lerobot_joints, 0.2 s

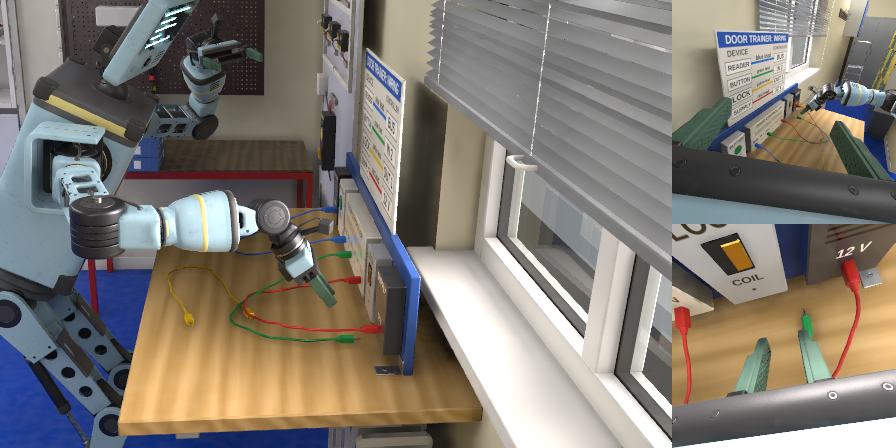R joints 110 77 -86 97 -106 55 25, 584 -498 86, 59 -1 -81, -1 -100 1, 32. L joints 93 50 -14 132 -88 60 12, 402 139 444, 48 -87 -7, -87 -47 -15, 110. Torso joints 416. Base. Camera 422 -1914 764, 11 93 -35, 99 -11 4
{"right_j1.pos": 110.0, "right_j2.pos": 77.4, "right_j3.pos": -85.7, "right_j4.pos": 97.0, "right_j5.pos": -105.9, "right_j6.pos": 55.4, "right_j7.pos": 24.5, "right_grip.pos": 29, "left_j1.pos": 92.9, "left_j2.pos": 49.7, "left_j3.pos": -14.4, "left_j4.pos": 132.2, "left_j5.pos": -87.6, "left_j6.pos": 59.9, "left_j7.pos": 11.6, "left_grip.pos": 100, "t1.pos": 415.5, "forward.pos": 0.0, "left.pos": 0.0, "turn_left.pos": 0.0}

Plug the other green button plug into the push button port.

{"right_j1.pos": 108.0, "right_j2.pos": 79.2, "right_j3.pos": -85.5, "right_j4.pos": 94.0, "right_j5.pos": -103.9, "right_j6.pos": 52.3, "right_j7.pos": 20.1, "right_grip.pos": 29, "left_j1.pos": 92.9, "left_j2.pos": 49.7, "left_j3.pos": -14.3, "left_j4.pos": 132.1, "left_j5.pos": -87.6, "left_j6.pos": 59.9, "left_j7.pos": 11.5, "left_grip.pos": 100, "t1.pos": 415.5, "forward.pos": 0.2, "left.pos": 0.0, "turn_left.pos": 0.0}
